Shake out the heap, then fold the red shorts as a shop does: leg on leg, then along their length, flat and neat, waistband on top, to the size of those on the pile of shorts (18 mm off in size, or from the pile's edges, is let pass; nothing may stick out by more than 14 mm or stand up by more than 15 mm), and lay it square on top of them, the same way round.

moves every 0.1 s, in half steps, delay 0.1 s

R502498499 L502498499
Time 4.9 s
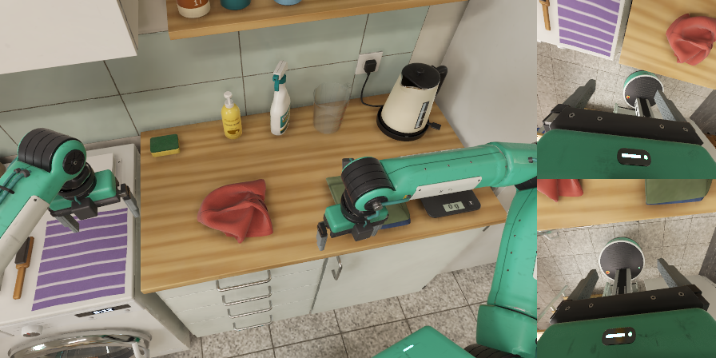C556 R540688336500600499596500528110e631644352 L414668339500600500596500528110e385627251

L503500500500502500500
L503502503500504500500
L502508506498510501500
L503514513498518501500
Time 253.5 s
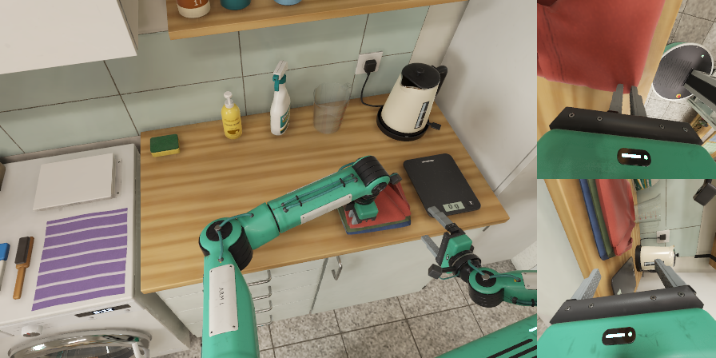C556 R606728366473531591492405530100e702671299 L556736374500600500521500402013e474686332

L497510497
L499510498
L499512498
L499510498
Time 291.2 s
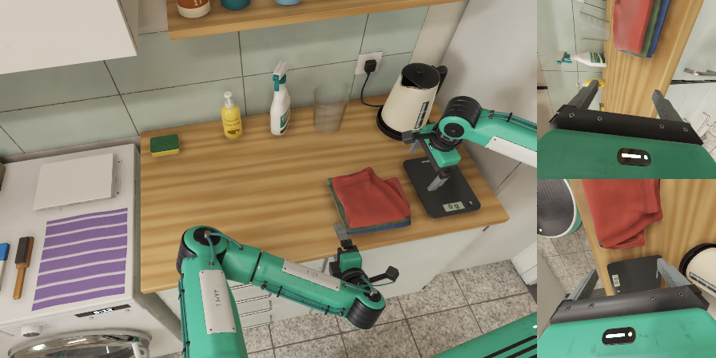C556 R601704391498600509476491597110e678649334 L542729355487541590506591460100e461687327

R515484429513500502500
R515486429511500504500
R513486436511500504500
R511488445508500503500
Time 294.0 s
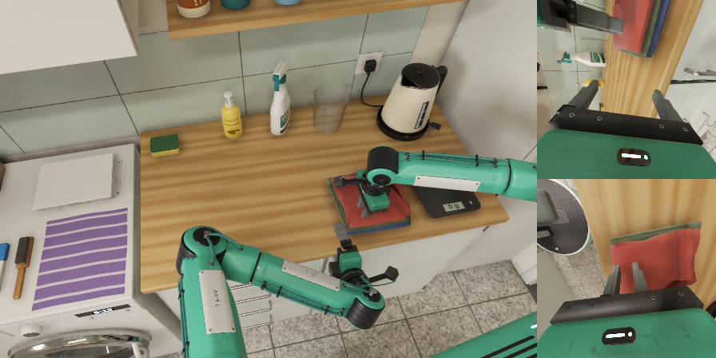C556 R564730376500600501478499598022e652662350 L541729355487541590506591460100e461687327

hold
R499498498
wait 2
R500502497
R500508497
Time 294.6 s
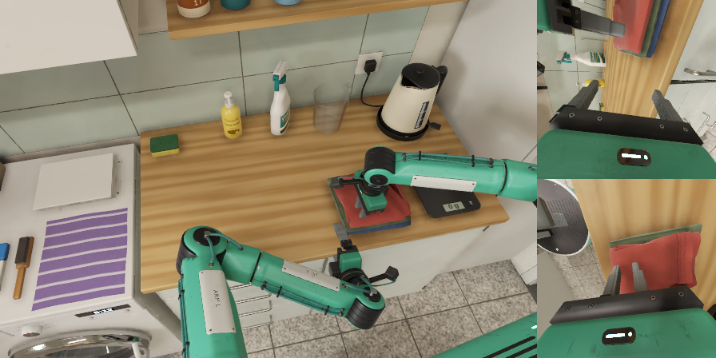C556 R563731376500600500478500598022e651662350 L542729355487541590506591460100e461687327

R500510497
R499510498
R499510498
R497510497
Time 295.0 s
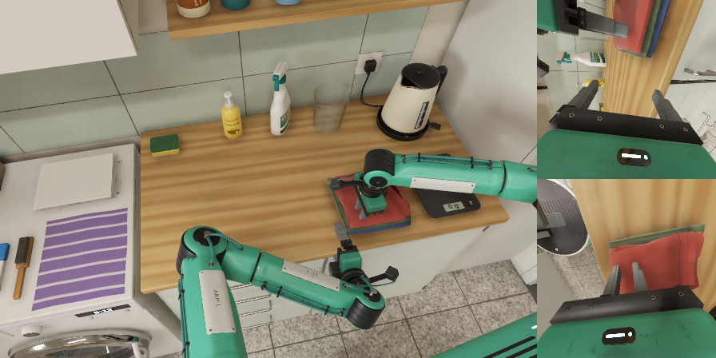C556 R563733376500600500478500598022e651663350 L542729355487541590506591460100e461687327

R497510497
R499510498e494500502
R500510497
R500510497
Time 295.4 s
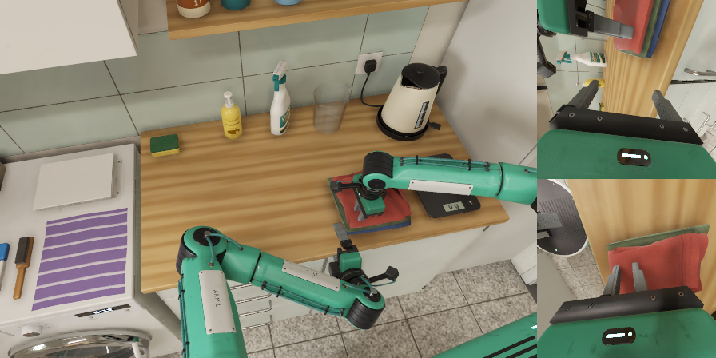C556 R563736376500600500478500598022e650664350 L542729355487541590506591460100e461687327

R500510497
R499510498
R499510498
R499510498
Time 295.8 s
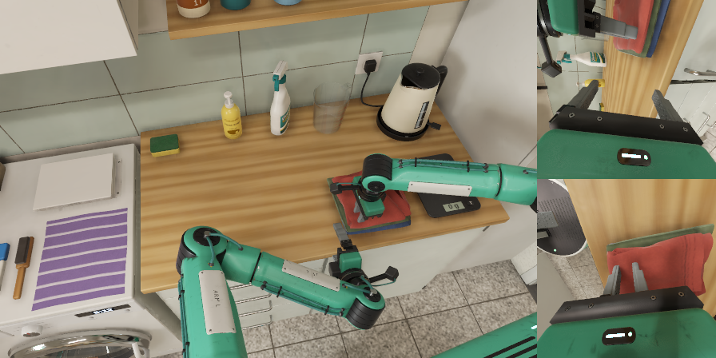C556 R563738376500600500478500598022e650665350 L542729355487541590506591460100e461687327

R499510498
R499512498
R500514497
R499498498
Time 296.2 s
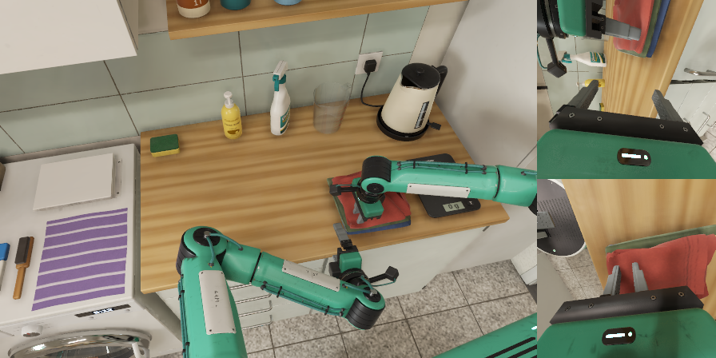C556 R563740376500600501478499598022e650666350 L542729355487541590506591460100e461687327

hold
R499500498
hold
hold
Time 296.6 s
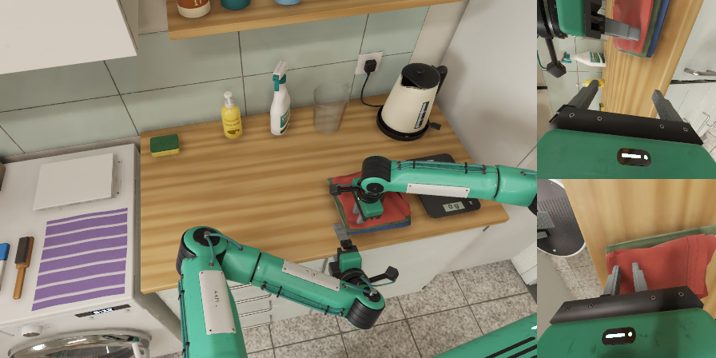C556 R563740376500600500478500598022e650666350 L541729355487541590506591460100e461687327

hold
hold
R500506497
R500508497
R500508497
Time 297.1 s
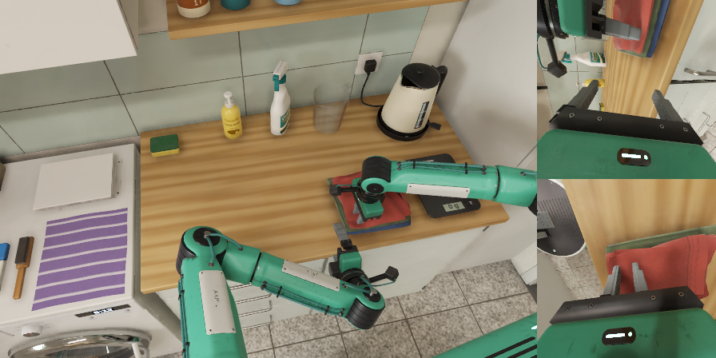C556 R563740376500600501478499598022e650666350 L541729355487541590506591460100e461687327

R499510498
R499510498
R500512497
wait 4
R500512497
hold
hold
R500506497
R500496497
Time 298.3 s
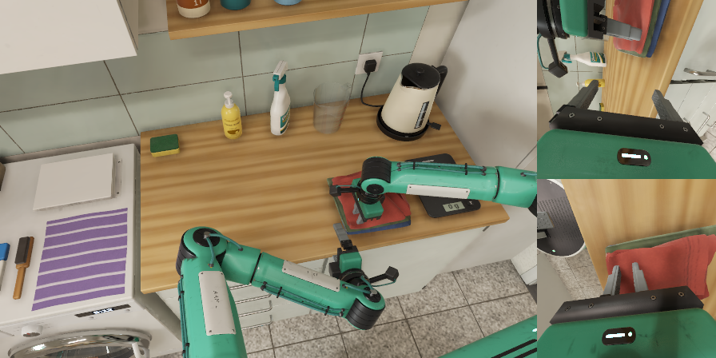C556 R563740376500600501478499598022e650667350 L542729355487541590506591460100e461687327

R500480497
R499460498498502501500
R501442502
R508434506
